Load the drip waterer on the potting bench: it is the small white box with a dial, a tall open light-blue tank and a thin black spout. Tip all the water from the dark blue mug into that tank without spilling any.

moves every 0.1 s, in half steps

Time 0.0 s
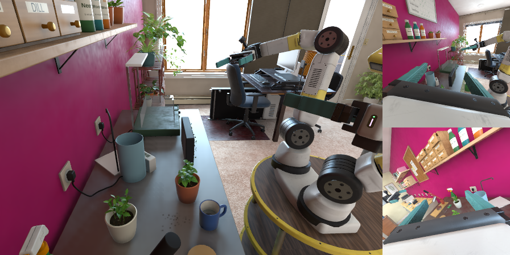C527 R538546497435511425428524565110e639519485 L554537354454510588586529541110e662541335

R502500500 L504498501
R503506494502500500500
R500516484504498499500
R496532465509498495500
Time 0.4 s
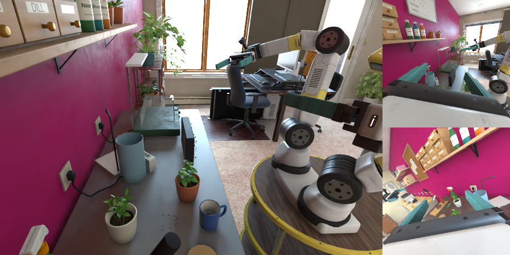C527 R537548495436514424428523565110e640520484 L554537354454510588586529541110e662541335

R493548445513498494500 L502500502
R493560431517496492500
R492566424519494490500
R492568420519494490500
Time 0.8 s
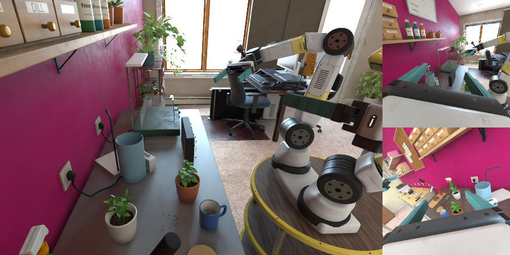C527 R535562479440527425427519565110e645520482 L554537354454510588587529541110e662541335

R492568418519496490500
R492568418522496489500
R492568420522496489500
R492566420519496490500
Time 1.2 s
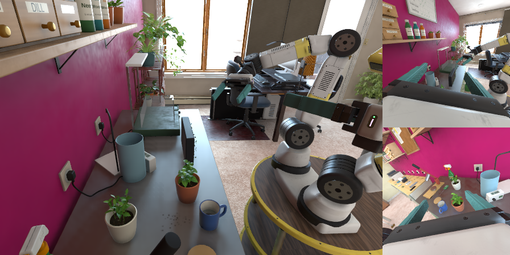C527 R533577461445543428426515566110e648521480 L554537354454510588586529541110e662541335

R492566420519494490500
R492566420519494490500
R492566420519496490500
R492566420519496490500
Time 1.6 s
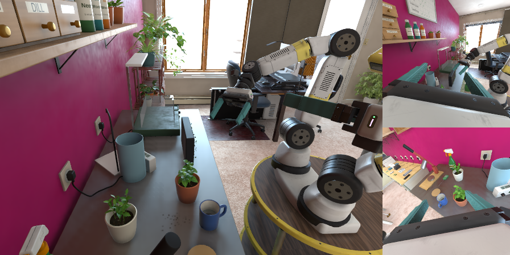C527 R530592443451557434425511565110e645520479 L554537354454510588586529541110e662541335

R492566420519496490500
R492568422519496490500
R492568424519496490483
R489568426519494490500
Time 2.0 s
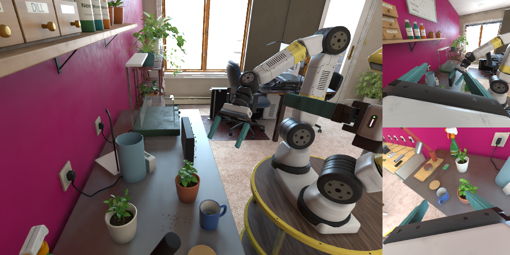C527 R528605427458569441423507564110e634517479 L554537354454510588586529541110e662541335

R489570426519494490500
R489572428519496490500
R489574432519496490500
R488576436519496490500
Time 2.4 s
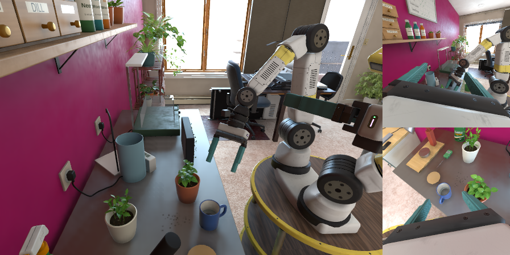C527 R525622411466580451421504561093e612516478 L554537354454510588586529541110e662541335

R486578438517494492500
R485576444517496492500
R486570456515496492500
R490554470513498496500e443514440
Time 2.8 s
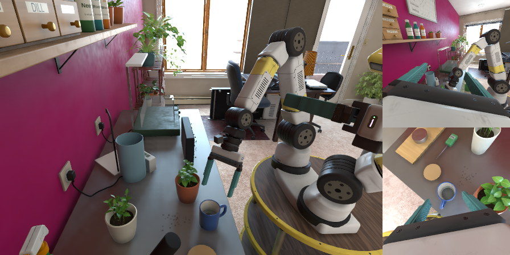C527 R521640398474588461419501558093e588520470 L554537354454510588586529541110e662541335

R494538487508500497500e470510450
R497520496e486506470
R498506502502500500500
R502500502
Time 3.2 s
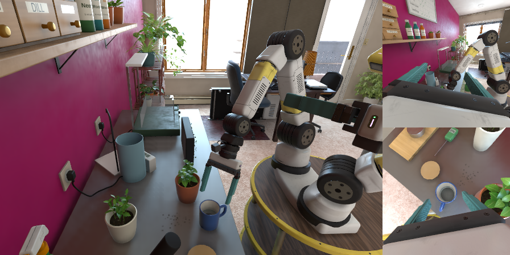C527 R520644396475590464419500558093e584521463 L554537354454510588586529541110e662542335

hold
hold
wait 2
R503496504
hold
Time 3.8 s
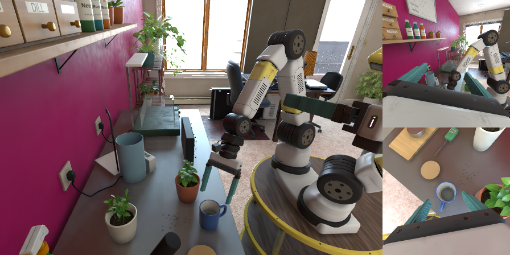C527 R521644396474590465419500558093e584521462 L554537354454510588587529541110e662541335

hold
hold
R498516502
R492538497498498500500
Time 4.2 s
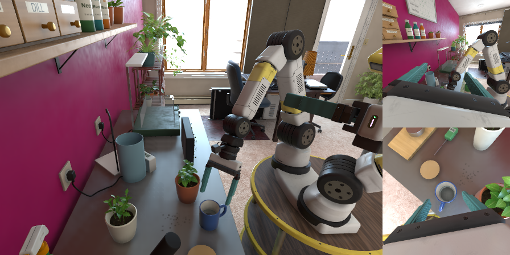C527 R520647396475590464419500558093e583521462 L554537354454510588586529541110e662541335

R486562484
R479574475
R481570473
R485558478
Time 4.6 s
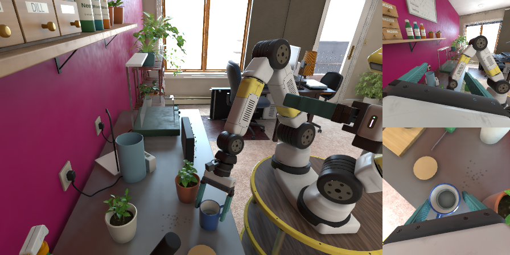C527 R516662391475590464418501557093e569528455 L554537354454510588586529541110e662541335

R492540485
R495524493
R498508498
hold
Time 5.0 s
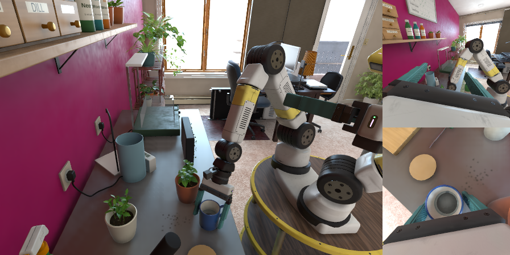C527 R515667389475590464418500557093e564532451 L554537354454510588586529541110e662542335

hold
R502498502500500500460
R502500502500500500460
R502500502500500500460
R502498502
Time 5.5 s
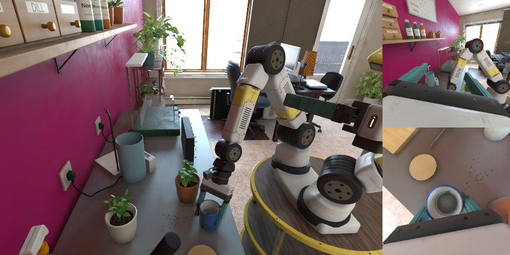C527 R515667389475590464418500557074e564532450 L554537354454510588586529541110e662542335

R502498502500500500460
R502498502500500500490
R502498502500500500490
R502498502500500500490
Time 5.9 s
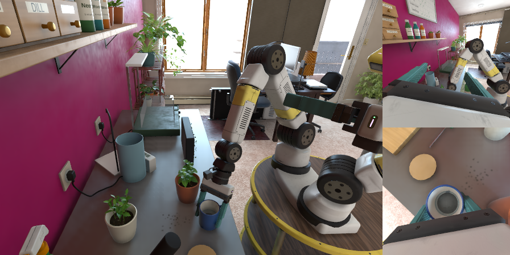C527 R515667389475590464418500557074e564532450 L554537354454510588587529541110e662542335

hold
hold
hold
hold
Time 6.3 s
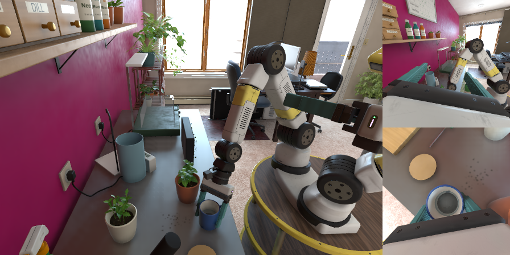C527 R515667389475590464418500557074e564532450 L554537354454510588587529541110e662542335

R500488500
R500476500500502502500
R500458502
R502440502
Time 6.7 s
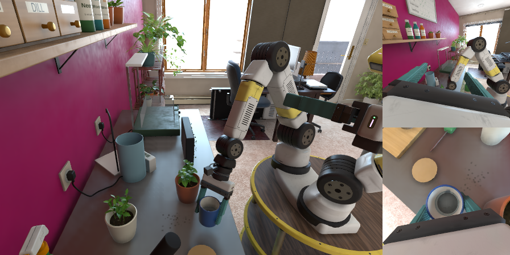C527 R514661389474590464419500558074e568530451 L554537354455510588587529541110e662542335

R500420502
R499408504
R495398509
R488394513500502500500
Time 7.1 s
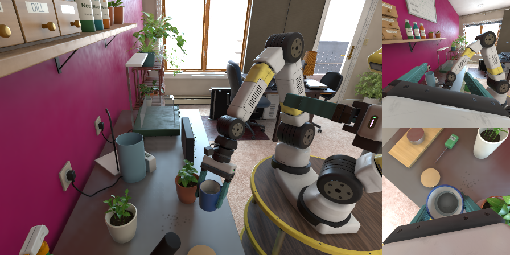C527 R513640390474590464419500558074e581523456 L554537354455510589587529541110e662542335

R481394520502502500500
R472400529
R459410539504502501500
R445420549506502501500
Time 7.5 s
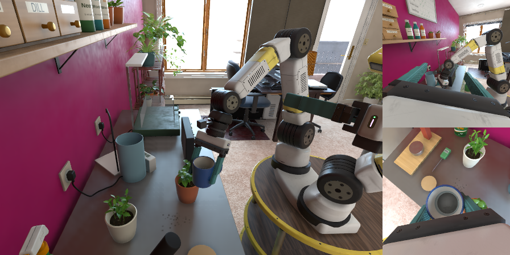C527 R506620396473591467420498559074e589519463 L554537354455510588587529541110e662542335

R436434558508502501500
R429448566510502501500
R425462569512502504500
R422470573514502504500
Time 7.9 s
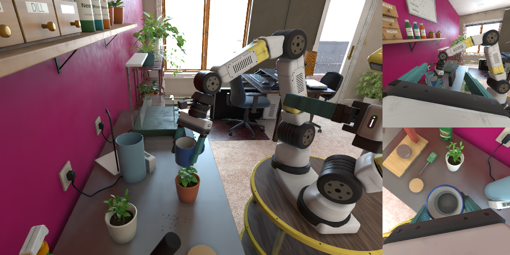C527 R489610411472593475420492560074e586520464 L554537354454510588586529541110e662541335

R422478573514502502500
R420484574514502502500
R420490576516502504500
R422494577516502504500
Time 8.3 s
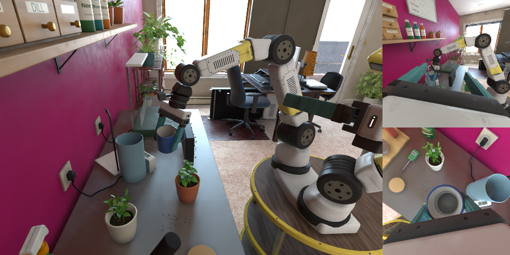C527 R471607427471595486421485560074e576524462 L554537354454510588586529541110e662542335

R422498577516500504500
R420500574516500502500
R420502574518502502500
R420504574518502504500
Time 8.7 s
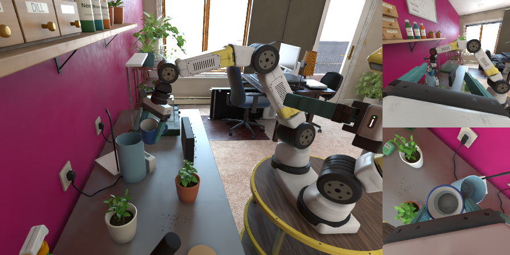C527 R456608441470595496422477558074e562532460 L554537354454510588586529541110e662542335

R422506575516502504500
R424508575516502504500
R431508564514502504500
R445508553512500502500
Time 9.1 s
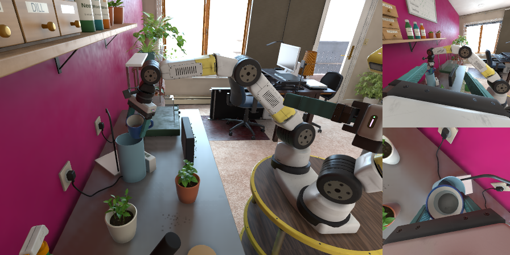C527 R439610456468594507423470556074e548544459 L554537354454510588586529541110e662542335

R463504540508500501500
R477502525
R491498511502500502500
R499498504
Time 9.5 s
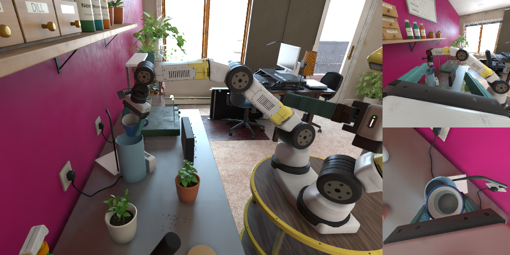C527 R432612462467594511423467554074e542550459 L554537354454510588586529541110e663542335

hold
hold
R501496506506500501500
R497498510514502502500
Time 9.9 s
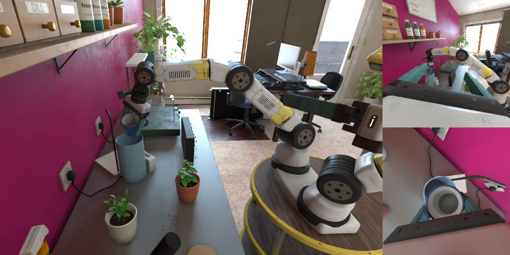C527 R432612462467593514423465554074e543550459 L554537354454510588586529541110e662542335

R492500513524502501500
R490502519532502502500
R487498521536502505500
R487496521538502505500
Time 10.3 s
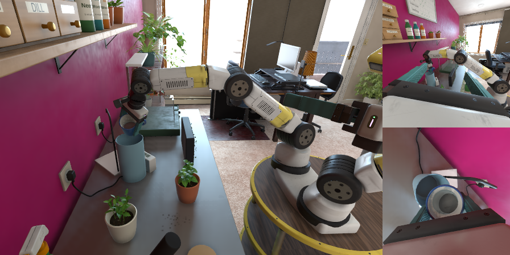C527 R429612466465586536425451545074e541554451 L554537354454510588586529541110e662542335

R490494519538502503500
R494494515538502503500
R498494512538502503500e493528459
R503492508538502503500
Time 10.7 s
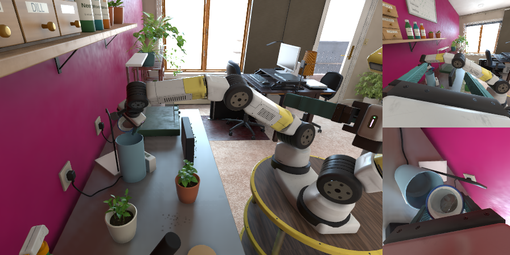C527 R427611469465572560427439530074e539560441 L554537354454510588586529541110e662542335

R503492510534502502500
R502492512532502502500
R504492517532502502500
R504492515530502504500
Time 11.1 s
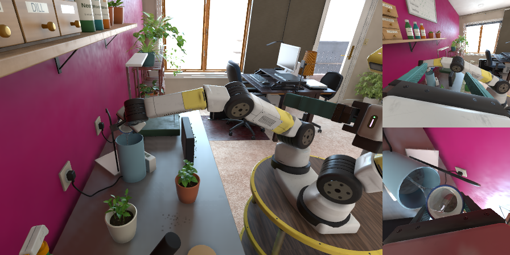C527 R427610471464554576428432515074e538565433 L554537354454510588586529541110e663542335

R504492513530502504500
R503492510530502502500
R503494506530502500500
R504492502530502502500
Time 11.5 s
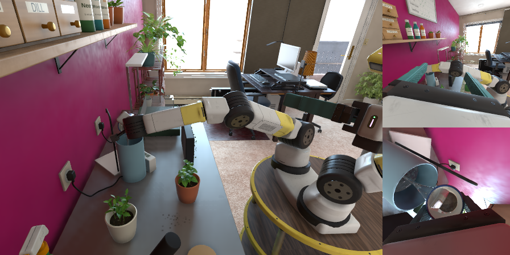C527 R427609472465536587429430500074e538571426 L554537354454510588586529541110e663542335

R504492502530502502500
R504490502532502502500
R504490501534502502500
R504490499534502500500
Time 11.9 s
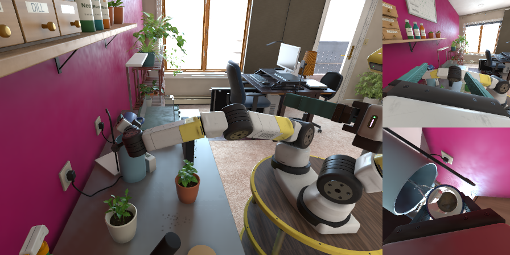C527 R427608472466513593430431484074e537580420 L554537354454510588586529541110e663542335

R504492499528500502500
R504494499518500500500
hold
R502498502502500500500
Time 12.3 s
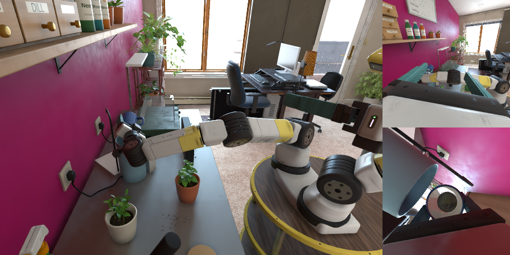C527 R427607471466502594430433476074e536586417 L554537354454510588586529541110e663542335

hold
hold
hold
hold
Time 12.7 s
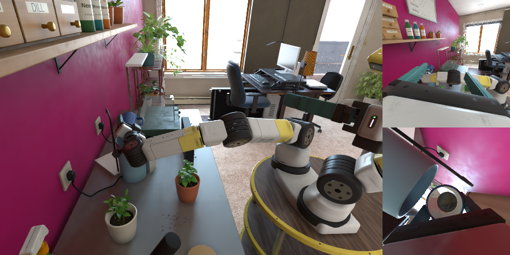C527 R427607471466502594430433476074e536586417 L554537354454510588587529541110e663542335

R503498504492500499500
R503496504484500498500
R503494504470500498500
R504494501460498497500
